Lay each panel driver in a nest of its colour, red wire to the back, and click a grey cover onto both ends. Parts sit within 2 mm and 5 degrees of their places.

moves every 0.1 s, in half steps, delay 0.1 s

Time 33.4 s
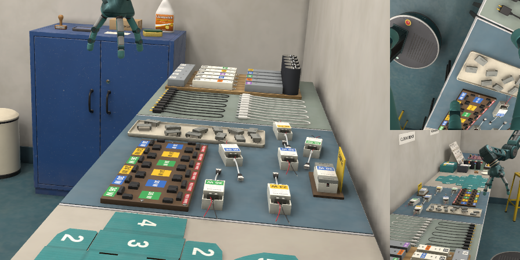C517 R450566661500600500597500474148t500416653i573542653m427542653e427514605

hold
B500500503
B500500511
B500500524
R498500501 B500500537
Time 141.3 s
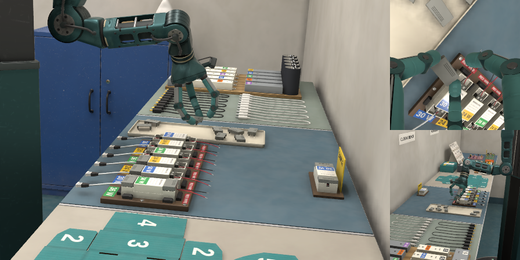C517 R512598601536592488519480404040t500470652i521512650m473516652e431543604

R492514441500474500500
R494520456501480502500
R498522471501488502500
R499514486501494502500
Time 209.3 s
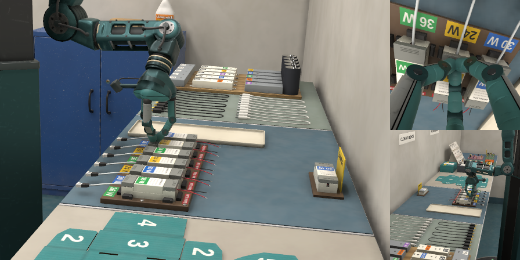C517 R485604576501600500537500593000t500494653i506504652m493504652e427542604

hold
hold
R500508503
R499494496
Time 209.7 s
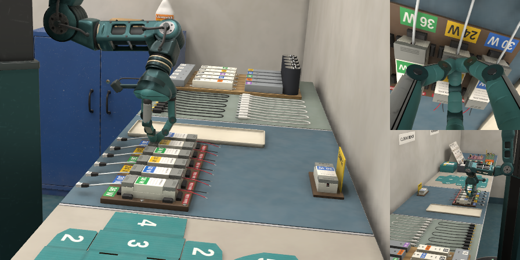C517 R485604576501600500537500593000t500494652i506504652m493504652e427542604

R497486470
R495482441
R492494425i490494495
R492508428
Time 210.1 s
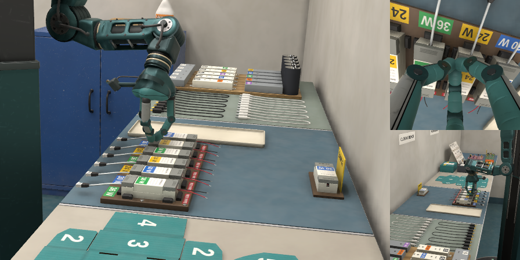C517 R484602566500600501537499593000t500493653i506504653m493504652e429543606

R494520454
R499524483
R502524499
R503526500
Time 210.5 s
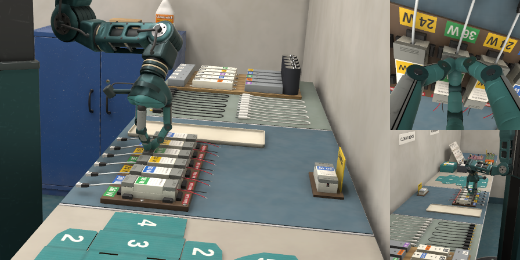C517 R483604560500600501536500593000t500494653i506504653m493504652e431543606

R503528500
hold
hold
R501510502
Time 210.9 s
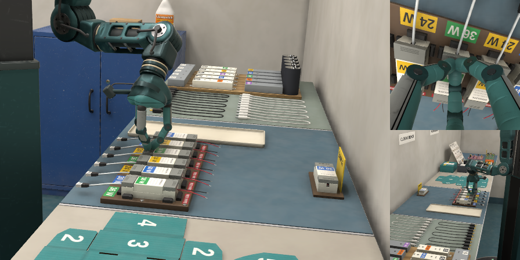C517 R483604560500600500537500593000t500494653i506504653m493504652e431543606

R502494496
R499486470
R496484442
R491496426
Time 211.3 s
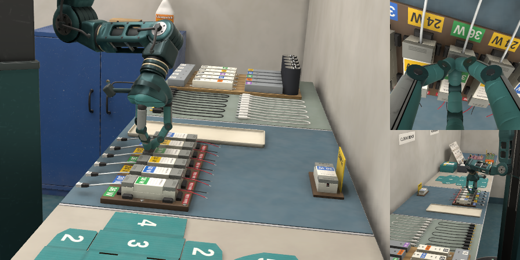C517 R483602556500600501536500593000t500493653i506504654m493504652e432543606

R490508429
R496518452
R501524482
R502524499
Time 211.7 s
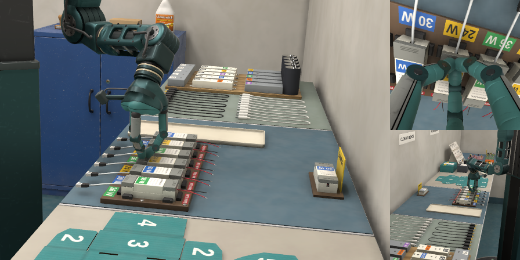C517 R482603544500600501536499593000t500494653i506504653m493504652e438543603

R500528503
R500528503
hold
hold
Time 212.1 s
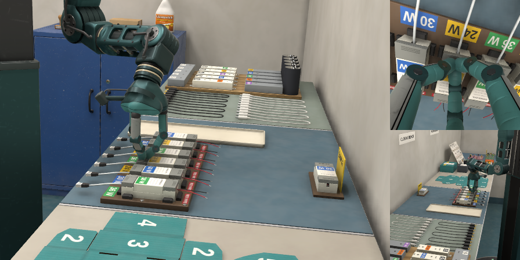C517 R482604544501600499536500593000t500494653i506503653m493504652e438543602

R505502496500500500500
hold
hold
hold
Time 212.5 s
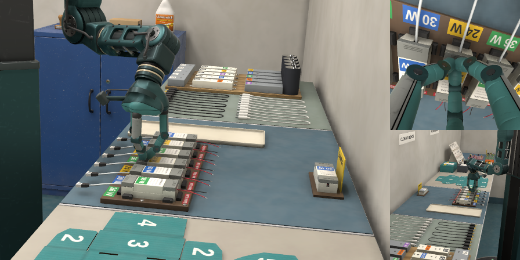C517 R482604543500600499536500593000t500493653i506504653m493504652e438543602

hold
R498500501
R499494496
R496488472
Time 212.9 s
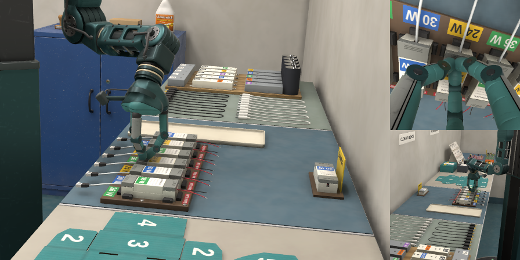C517 R482603543500600499536500593000t500493653i506504654m493504652e438543602

R494486446
R490496432501500502500
R488510433
R493520455
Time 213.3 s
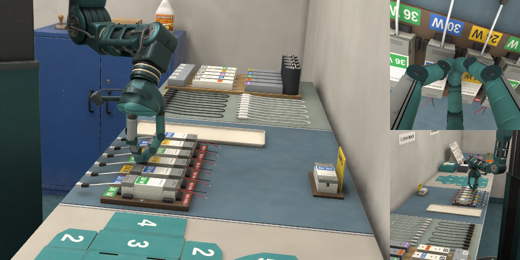C517 R480602531500600500536500593000t500493653i506504654m493504652e443543597

R498524484
R500524500
R499528506
R501528504
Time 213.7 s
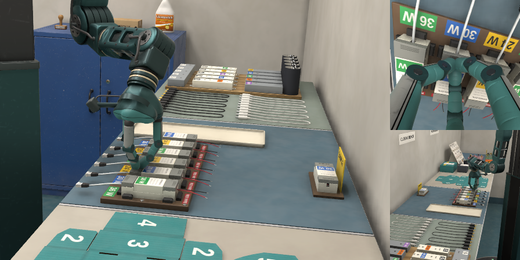C517 R480604528500600499536501593000t500494653i506503653m493504652e444543595

hold
R500528503
hold
R501526504
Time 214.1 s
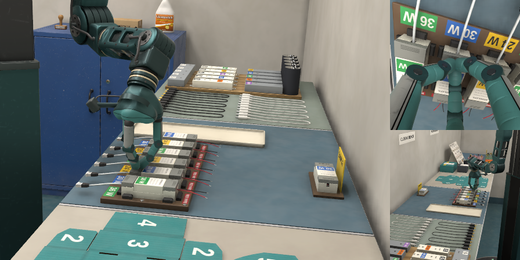C517 R480604528500600499536501593000t500494653i506503653m493504652e444543595

R501512504
R499496498
R496488472
R491484443
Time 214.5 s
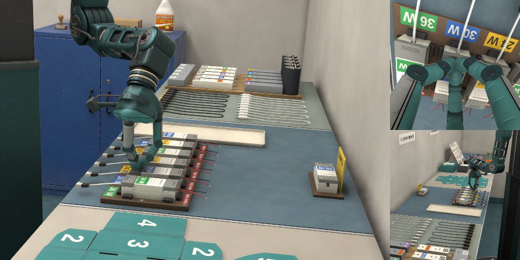C517 R480603527500600500536500593000t500493653i506504654m493504652e444543595

R489494427
R489508427
R493520452
R498524481
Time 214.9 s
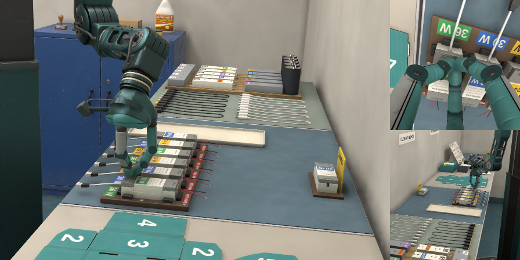C517 R478603513500600500536500593000t500493653i506504654m493504652e449541587

R500524500
R501528504
R501528504
hold
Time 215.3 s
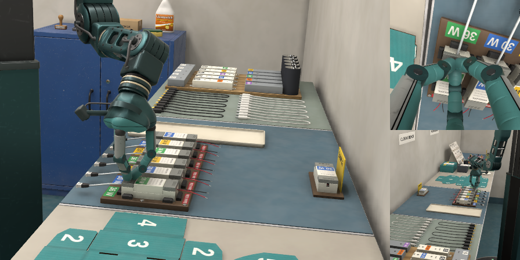C517 R478604512500600499536501593000t500494653i506503653m493504652e450540584

R501528504
hold
R501524504
R501502504
R499474506i491495495
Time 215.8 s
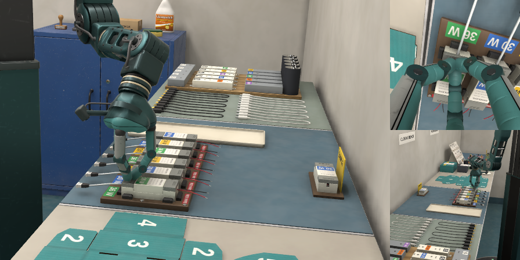C517 R478604512500600499536501593000t500494653i506503653m493504652e450541584

R499446508t500497499i500500498m498501499
R495424514t500478500i517510500m482510501
R486422531t500469499i529517499m472516500
R482426542t500469500i528516500m474515501
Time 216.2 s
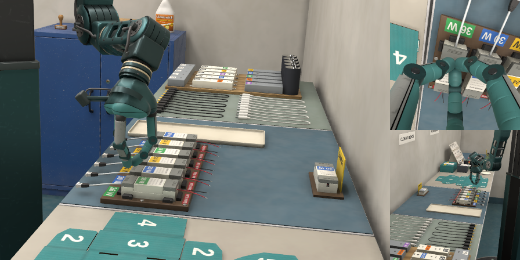C517 R477593514500600500536500593017t500482653i513507653m485509652e448541587

R482434539t500482499
R486444528
R492460516
R496476508
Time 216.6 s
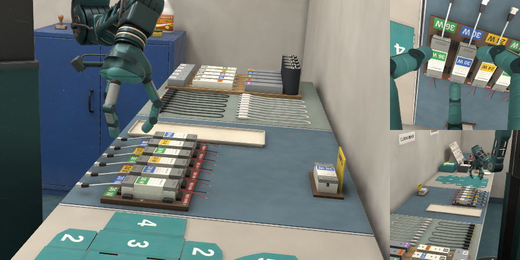C517 R474581521500600499536501593066t500458653i535520653m465520653e446542590

R500488503
hold
hold
hold
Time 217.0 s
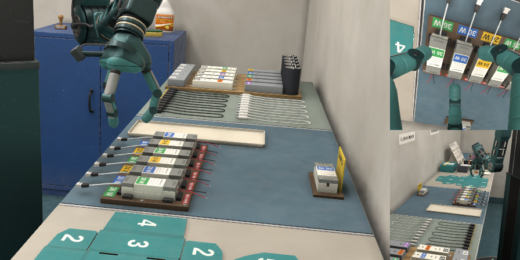C517 R474577522500600500536500593067t500458652i536521652m464521653e446542590

hold
hold
hold
hold
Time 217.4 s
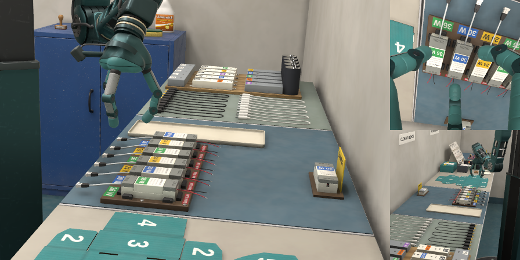C517 R474577522500600500536500593067t500458652i536521652m464521653e446542590

hold
hold
hold
hold
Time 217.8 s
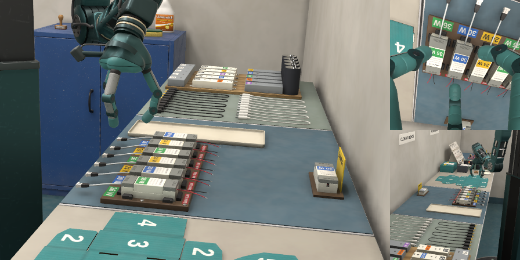C517 R474577522500600500536500593067t500458652i536521652m464521653e446542590

done
